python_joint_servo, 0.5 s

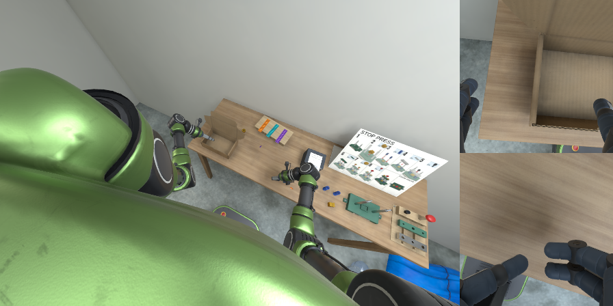R joints -4 4 77 38 -93 63, 470 -121 53, 10 3 -99, 45 -89 2, 16, tips 0 -17 129, 12 16 131, -12 15 130. L joints 44 10 75 44 -99 38, 492 456 105, 42 0 -91, 1 -100 0, 126, tips 0 75 145, 12 -74 147, -12 -74 146. Torso joints 796. Base. Camera 88 31 981, 38 21 -90, 48 -88 0
right.servo_j([-0.073, 0.075, 1.342, 0.660, -1.617, 1.101])
right.gripper.move(0.016)
right.move_thumb(0.000, -0.017, 0.129)
right.move_index(0.012, 0.016, 0.131)
right.move_middle(-0.012, 0.015, 0.130)
left.servo_j([0.772, 0.169, 1.316, 0.775, -1.723, 0.670])
left.gripper.move(0.126)
left.move_thumb(0.000, 0.075, 0.145)
left.move_index(0.012, -0.074, 0.147)
left.move_middle(-0.012, -0.074, 0.146)
torso.move(0.796)
base.move(0.000, 0.000, 0.000)

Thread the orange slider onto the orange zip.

right.servo_j([0.091, 0.139, 1.226, 0.561, -1.773, 0.896])
right.move_thumb(0.000, -0.017, 0.130)
right.move_index(0.012, 0.016, 0.130)
right.move_middle(-0.012, 0.016, 0.130)
